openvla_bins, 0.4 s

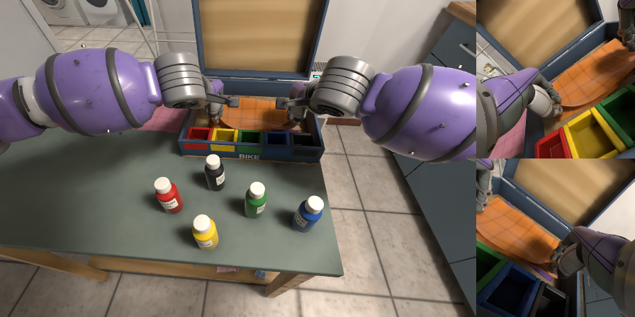R 141 -101 521, 1 48 88, 3 -88 48, 10, tips 15 34 124, 21 58 126, 4 60 125, -13 61 123. L -56 -114 533, 2 48 87, -13 87 -48, 9, tips 15 -34 124, 21 -57 127, 4 -60 125, -13 -60 122. Base. Head 5 52. Camera 393, 0 -62 -79

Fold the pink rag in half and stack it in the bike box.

128 127 126 128 128 128 61 128 128 128 128 129 128 128 129 128 128 128 127 128 127 127 128 128 128 63 128 129 128 128 127 127 128 127 128 128 126 128 128 128 128 128 128
